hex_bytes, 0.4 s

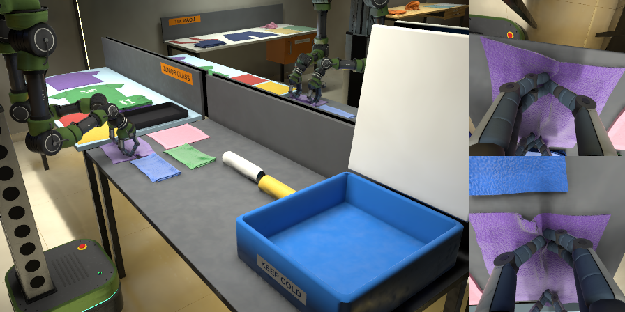R -530 825 1837, 0 100 0, -81 0 -58, 0, tips 0 -11 145, 12 3 146, -12 6 146. L -611 825 1976, 0 100 0, 81 0 59, 0, tips 0 4 143, 12 -5 146, -12 -3 146. Base. Camera 1644, -2 42 91, 100 4 0

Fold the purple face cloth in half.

802803795800800800FFF8008008008008008008008008008028017858137FD7FFFFF800800800800800800800800800800800800
